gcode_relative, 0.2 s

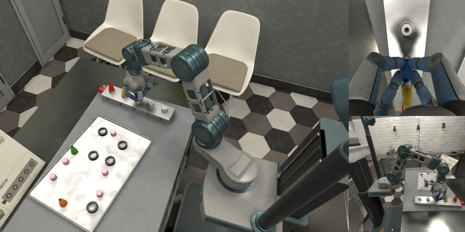R 572 -243 82, 0 0 -100, 79 61 0, 18, tips 0 -19 157, 17 0 157, 0 18 157, -20 0 157. Base. Camera 228 496 993, 13 -59 -79, -96 -28 5

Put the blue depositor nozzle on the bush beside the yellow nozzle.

G91 G1 X-0.1 Y-0.1 Z0.8 A0.0 B0.0 C0.0 S3.3
M100 (thumb) 0.0 -4.1 2.0
M100 (index) 4.8 0.0 3.0
M100 (middle) 0.0 6.7 3.8
M100 (ring) -6.6 0.0 2.9
